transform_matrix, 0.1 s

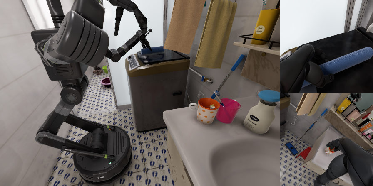R 356 -225 1197, 0 0 -100, 100 0 0, 96, tips 15 -12 123, 21 106 124, 4 106 125, -13 107 122, -28 104 102. L 613 538 938, 50 0 -87, -1 -100 -1, 33, tips 14 -21 124, 21 -68 125, 5 -69 125, -13 -68 121, -27 -67 109. Camera 308 -815 1251, 9 85 -52, 98 -16 -8
right matrix: -0.001 1.000 -0.003 0.356 1.000 0.001 0.003 -0.225 0.003 -0.003 -1.000 1.197; gripper: 0.096; thumb: 0.015 -0.012 0.123; index: 0.021 0.106 0.124; middle: 0.004 0.106 0.125; ring: -0.013 0.107 0.122; little: -0.028 0.104 0.102
left matrix: 0.866 -0.013 0.499 0.613 -0.014 -1.000 -0.002 0.538 0.499 -0.005 -0.866 0.938; gripper: 0.033; thumb: 0.014 -0.021 0.124; index: 0.021 -0.068 0.125; middle: 0.005 -0.069 0.125; ring: -0.013 -0.068 0.121; little: -0.027 -0.067 0.109

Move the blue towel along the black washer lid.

left matrix: 0.867 -0.012 0.498 0.613 -0.012 -1.000 -0.002 0.538 0.498 -0.005 -0.867 0.932; gripper: 0.018; thumb: 0.015 -0.059 0.110; index: 0.020 -0.046 0.117; middle: 0.005 -0.060 0.122; ring: -0.013 -0.062 0.119; little: -0.027 -0.066 0.109
